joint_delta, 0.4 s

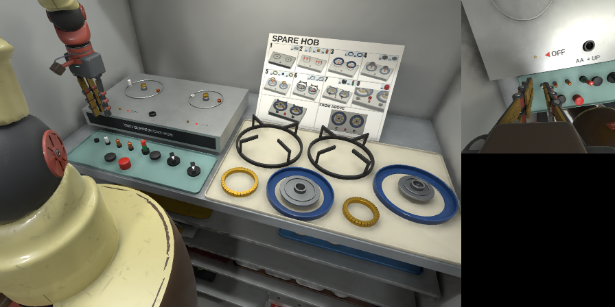R joints -29 16 35 91 0 37 42, 515 268 925, 0 0 -100, -24 -97 -1, 24. Torso joints 250. Base. Camera -120 -295 1381, 73 17 -66, 22 -98 -1

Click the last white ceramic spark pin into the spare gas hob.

R487498535533505439499500
